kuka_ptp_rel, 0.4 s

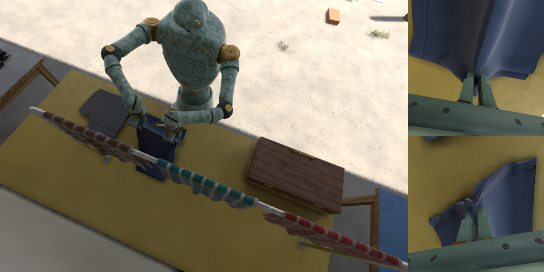R joints 112 15 -103 74 -113 93 -61, 616 -71 117, 15 1 -99, -99 -2 -15, 9. L joints 88 21 -64 79 110 -127 6, 617 128 112, 14 1 -99, -99 -1 -14, 10. Torso joints 233. Base. Camera 926 379 1073, -39 -10 -92, -39 92 6

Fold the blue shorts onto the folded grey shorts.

R: PTP_REL {A1 4.36, A2 1.40, A3 0.68, A4 3.81, A5 -1.51, A6 0.41, A7 2.42}
R: GRIP(4.8)
L: PTP_REL {A1 3.76, A2 1.40, A3 0.07, A4 3.82, A5 0.98, A6 -0.89, A7 2.71}
L: GRIP(5.5)
